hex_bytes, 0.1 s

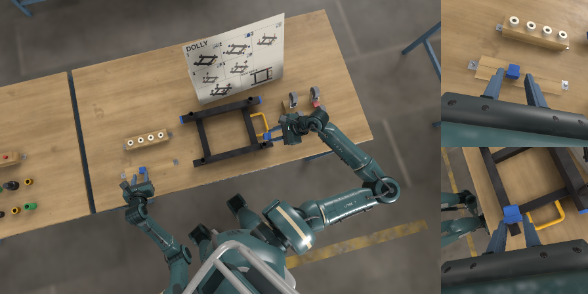R 205 988 222, -56 83 -5, -9 1 100, 28. L -340 1071 66, -18 70 69, 96 -1 27, 38. Base. Camera 1990, 0 98 17, 100 0 0

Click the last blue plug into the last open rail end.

6F27F47B985C800773FEC800800800800800800A6C800800800
